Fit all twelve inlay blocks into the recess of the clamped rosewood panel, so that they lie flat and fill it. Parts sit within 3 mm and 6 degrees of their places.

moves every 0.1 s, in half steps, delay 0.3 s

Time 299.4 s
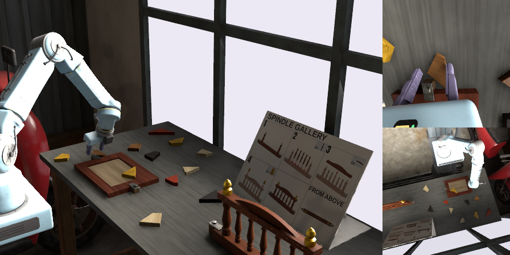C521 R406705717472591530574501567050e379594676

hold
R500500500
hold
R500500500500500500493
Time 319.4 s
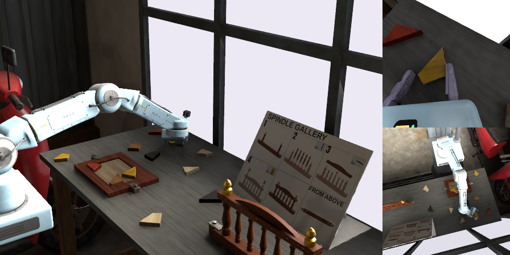C521 R488706742509562578599501488066e424633665

hold
R500500500500500500493
hold
R500494500
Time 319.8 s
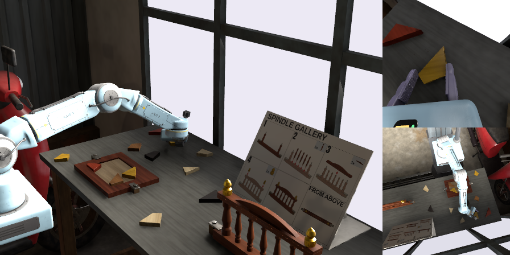C521 R488706742509562578599501488057e424633665

R500464500
R498438499500498500500
R493448491500492500500
R485480483502486501500
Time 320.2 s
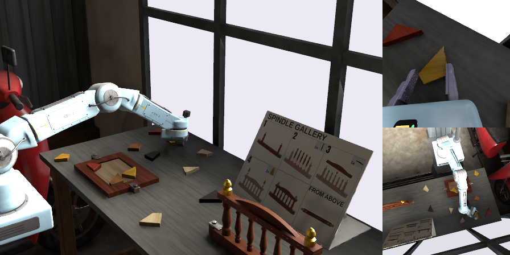C521 R488704742509562578599501488057e423631665

R478492474504482500500
R471490471504478500500
R470490468504478500500
R472492469504480502500
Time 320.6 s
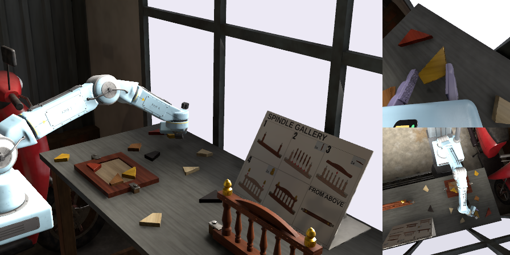C521 R485696738502560580600501497057e424623662

R470492466504482502500
R472492467504482500500
R472492469504484500500
R472492469504486502500
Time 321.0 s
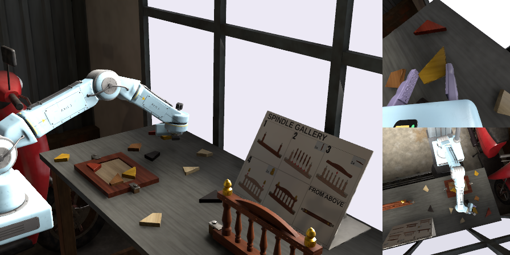C521 R478694731489558581599501512057e425618658

R472492469504488502500
R472494467502490501500
R472494469502494501500
R472496469502496501500
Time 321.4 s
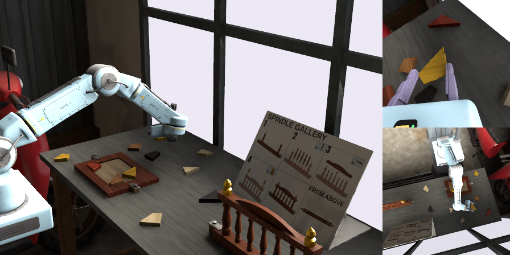C521 R472692725481555581597500523057e426613654

R472496469504498502500
R472498469
R472498467502504501500
R472500469502506501500
